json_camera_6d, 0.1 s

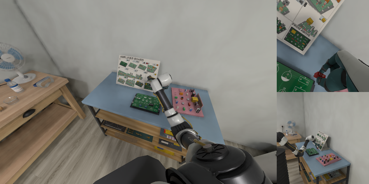R 183 -5 776, -2 73 68, 37 -63 68, 0, tips 15 37 125, 17 57 126, 7 45 62, -10 42 56, -22 42 51. Base. Head -26 41. Camera 636, 2 -73 -68
{"arm": {"position": [0.183, -0.005, 0.776], "rotation": [-0.931, -0.261, 0.256, 0.366, -0.632, 0.683], "gripper": 0.000, "thumb": [0.015, 0.037, 0.125], "index": [0.017, 0.057, 0.126], "middle": [0.007, 0.045, 0.062], "ring": [-0.010, 0.042, 0.056], "little": [-0.022, 0.042, 0.051]}, "base": [0.000, 0.000, 0.000], "head": [-0.450, 0.720]}

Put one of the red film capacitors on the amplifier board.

{"arm": {"position": [0.185, -0.005, 0.777], "rotation": [-0.931, -0.262, 0.256, 0.366, -0.632, 0.683], "gripper": 0.000, "thumb": [0.019, 0.052, 0.120], "index": [0.018, 0.044, 0.120], "middle": [0.007, 0.045, 0.062], "ring": [-0.010, 0.042, 0.056], "little": [-0.021, 0.041, 0.051]}, "base": [0.020, 0.031, -0.042], "head": [-0.448, 0.721]}
